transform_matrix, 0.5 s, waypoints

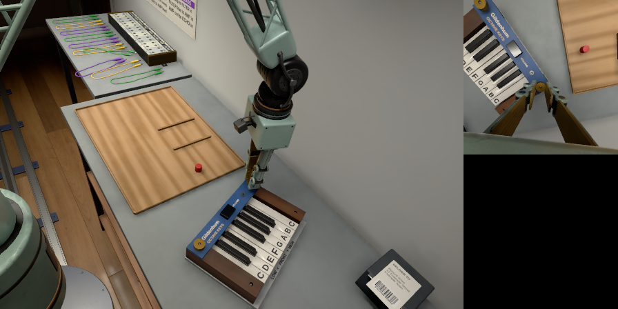R 645 -263 93, 0 0 -100, 46 89 0, 25. Base. Camera 143 -604 732, 55 48 -69, 74 -66 13
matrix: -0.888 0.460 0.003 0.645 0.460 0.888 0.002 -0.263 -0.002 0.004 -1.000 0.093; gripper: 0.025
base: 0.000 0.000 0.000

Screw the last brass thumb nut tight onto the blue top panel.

matrix: -0.274 0.962 0.005 0.644 0.962 0.274 -0.001 -0.263 -0.002 0.004 -1.000 0.094; gripper: 0.015
